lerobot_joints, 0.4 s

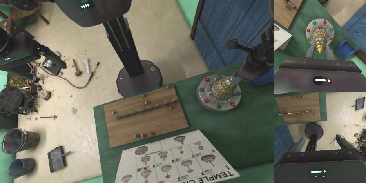R joints 158 45 -125 125 -81 46 159, 363 -199 456, 0 0 -100, 0 -100 0, 110. L joints 105 65 -114 83 -80 8 144, 494 436 233, 0 0 -100, -59 81 0, 37. Torso joints 872. Base. Camera 640 101 778, -35 -10 -93, 23 95 -19
{"right_j1.pos": 158.4, "right_j2.pos": 45.1, "right_j3.pos": -125.4, "right_j4.pos": 125.3, "right_j5.pos": -80.5, "right_j6.pos": 46.2, "right_j7.pos": 159.0, "right_grip.pos": 100, "left_j1.pos": 105.2, "left_j2.pos": 64.7, "left_j3.pos": -114.3, "left_j4.pos": 83.4, "left_j5.pos": -80.3, "left_j6.pos": 7.6, "left_j7.pos": 144.2, "left_grip.pos": 33, "t1.pos": 871.9, "forward.pos": 0.0, "left.pos": 0.0, "turn_left.pos": 0.0}

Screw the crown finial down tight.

{"right_j1.pos": 158.4, "right_j2.pos": 45.1, "right_j3.pos": -125.4, "right_j4.pos": 125.2, "right_j5.pos": -80.6, "right_j6.pos": 46.2, "right_j7.pos": 159.0, "right_grip.pos": 100, "left_j1.pos": 104.9, "left_j2.pos": 64.7, "left_j3.pos": -113.9, "left_j4.pos": 83.5, "left_j5.pos": -80.5, "left_j6.pos": 7.5, "left_j7.pos": 159.6, "left_grip.pos": 33, "t1.pos": 871.7, "forward.pos": 0.1, "left.pos": 0.0, "turn_left.pos": 0.0}
